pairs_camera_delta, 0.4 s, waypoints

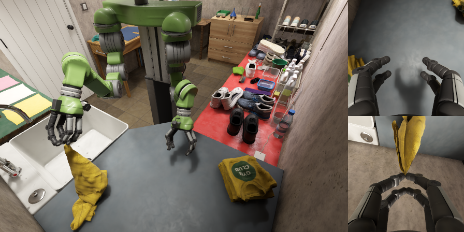R -369 84 549, -18 98 -1, 95 18 -25, 0, tips 18 -9 146, 18 7 145, -18 6 144, -18 -5 144. L 25 144 731, -10 98 16, -88 -17 45, 69, tips 18 43 147, 18 -42 146, -18 -42 146, -18 42 147. Base. Camera 1621, -5 -72 -69

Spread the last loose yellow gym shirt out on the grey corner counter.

R: position x=+4 y=-4 z=-1 thumb thumb_x=+0 thumb_y=+12 thumb_z=-5 index index_x=+0 index_y=-15 index_z=-7 middle middle_x=+0 middle_y=-13 middle_z=-6 ring ring_x=+0 ring_y=+14 ring_z=-7 | L: position x=-2 y=+3 z=-3 rotation rx=+0.2 ry=-0.1 rz=+0.1 grip=-1 thumb thumb_x=+0 thumb_y=-1 thumb_z=+0 index index_x=+0 index_y=-1 index_z=+0 middle middle_x=+0 middle_y=-1 middle_z=+0 ring ring_x=+0 ring_y=-1 ring_z=+0 | base forward=+0 left=+0 turn_left=+0.0
